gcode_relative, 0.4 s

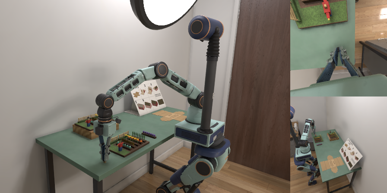R 239 599 36, 0 1 -100, -99 -15 0, 8. Base. Camera -480 1224 554, 59 -77 -22, -79 -62 3

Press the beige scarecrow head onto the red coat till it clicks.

G91 G1 X0.1 Y-2.8 Z8.1 A0.0 B0.0 C0.0 S0.0
